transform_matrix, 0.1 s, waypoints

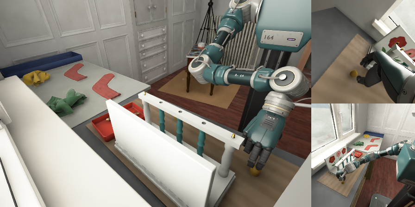R 541 125 78, -1 0 -100, 100 -5 -1, 36, tips 15 21 124, 24 72 125, 6 73 125, -10 40 66, -22 40 60. Base. Camera 952 134 484, -59 -59 -55, -68 73 -5
matrix: 0.048 0.999 -0.007 0.541 0.999 -0.048 -0.004 0.125 -0.004 -0.007 -1.000 0.078; gripper: 0.036; thumb: 0.015 0.021 0.124; index: 0.024 0.072 0.125; middle: 0.006 0.073 0.125; ring: -0.010 0.040 0.066; little: -0.022 0.040 0.060
base: 0.000 0.000 0.000

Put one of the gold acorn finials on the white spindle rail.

matrix: 0.048 0.999 -0.007 0.541 0.999 -0.048 -0.004 0.125 -0.004 -0.007 -1.000 0.077; gripper: 0.037; thumb: 0.015 0.020 0.125; middle: 0.006 0.073 0.126; little: -0.021 0.040 0.060
base: 0.000 -0.001 0.000
